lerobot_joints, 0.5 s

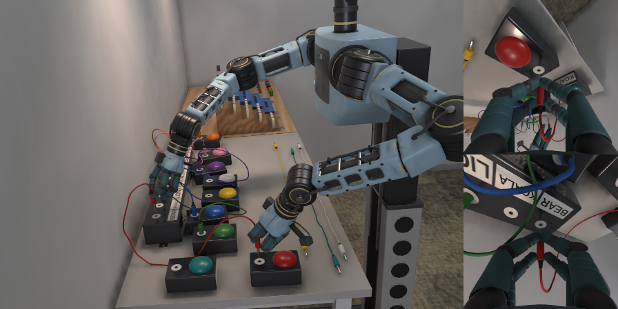R joints 78 -1 -102 56 66 -47 -52, 614 85 138, 46 25 -86, -51 86 -2, 0, tips 19 -6 130, 19 7 130, -19 13 131, -19 -13 131. L joints 104 117 -139 130 78 -39 -124, 323 332 114, 38 -36 -85, 71 71 2, 0, tips 19 5 130, 19 -8 131, -19 -14 131, -19 12 131. Torso joints 841. Base. Camera 355 1197 705, 3 -92 -38, -100 0 -8
{"right_j1.pos": 78.0, "right_j2.pos": -0.7, "right_j3.pos": -102.2, "right_j4.pos": 56.3, "right_j5.pos": 65.7, "right_j6.pos": -47.5, "right_j7.pos": -51.6, "right_grip.pos": 0, "right_thumb_x.pos": 18.6, "right_thumb_y.pos": -6.1, "right_thumb_z.pos": 130.5, "right_index_x.pos": 18.6, "right_index_y.pos": 7.1, "right_index_z.pos": 130.5, "right_middle_x.pos": -18.6, "right_middle_y.pos": 12.6, "right_middle_z.pos": 131.1, "right_ring_x.pos": -18.6, "right_ring_y.pos": -13.4, "right_ring_z.pos": 131.1, "left_j1.pos": 104.1, "left_j2.pos": 116.7, "left_j3.pos": -138.9, "left_j4.pos": 129.8, "left_j5.pos": 77.5, "left_j6.pos": -39.0, "left_j7.pos": -124.1, "left_grip.pos": 0, "left_thumb_x.pos": 18.6, "left_thumb_y.pos": 4.8, "left_thumb_z.pos": 130.3, "left_index_x.pos": 18.6, "left_index_y.pos": -8.2, "left_index_z.pos": 130.5, "left_middle_x.pos": -18.6, "left_middle_y.pos": -13.7, "left_middle_z.pos": 130.7, "left_ring_x.pos": -18.6, "left_ring_y.pos": 12.3, "left_ring_z.pos": 131.1, "t1.pos": 841.0, "forward.pos": 0.0, "left.pos": 0.0, "turn_left.pos": 0.0}

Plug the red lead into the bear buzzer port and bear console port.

{"right_j1.pos": 78.1, "right_j2.pos": -0.2, "right_j3.pos": -102.3, "right_j4.pos": 57.0, "right_j5.pos": 65.5, "right_j6.pos": -47.5, "right_j7.pos": -51.3, "right_grip.pos": 0, "right_thumb_x.pos": 18.6, "right_thumb_y.pos": -4.5, "right_thumb_z.pos": 130.3, "right_index_x.pos": 18.6, "right_index_y.pos": 4.2, "right_index_z.pos": 128.9, "right_middle_x.pos": -18.6, "right_middle_y.pos": 6.8, "right_middle_z.pos": 129.2, "right_ring_x.pos": -18.6, "right_ring_y.pos": -8.1, "right_ring_z.pos": 129.3, "left_j1.pos": 104.0, "left_j2.pos": 116.6, "left_j3.pos": -139.0, "left_j4.pos": 130.2, "left_j5.pos": 77.0, "left_j6.pos": -38.9, "left_j7.pos": -123.4, "left_grip.pos": 0, "left_thumb_x.pos": 18.6, "left_thumb_y.pos": 2.2, "left_thumb_z.pos": 129.2, "left_index_x.pos": 18.6, "left_index_y.pos": -5.4, "left_index_z.pos": 129.2, "left_middle_x.pos": -18.6, "left_middle_y.pos": -8.9, "left_middle_z.pos": 129.0, "left_ring_x.pos": -18.6, "left_ring_y.pos": 6.8, "left_ring_z.pos": 129.0, "t1.pos": 841.0, "forward.pos": 0.0, "left.pos": -0.2, "turn_left.pos": 0.0}
